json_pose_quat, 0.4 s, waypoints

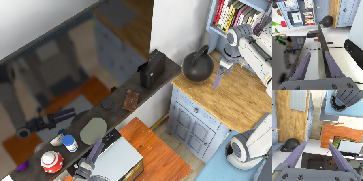R 509 -311 298, 0 0 -100, 0 100 0, 80. L 789 164 19, 29 -96 0, 0 0 -100, 50. Camera 330 348 1156, 39 -38 -84, -74 -68 -4
{"right": {"position": [0.509, -0.311, 0.298], "rotation": [0.000, 0.000, 1.000, 0.000], "gripper": 0.080}, "left": {"position": [0.789, 0.164, 0.019], "rotation": [0.106, -0.105, 0.700, -0.699], "gripper": 0.050}}

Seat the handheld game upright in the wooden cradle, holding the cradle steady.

{"left": {"position": [0.808, 0.146, 0.021], "rotation": [0.106, -0.105, 0.699, -0.699]}}
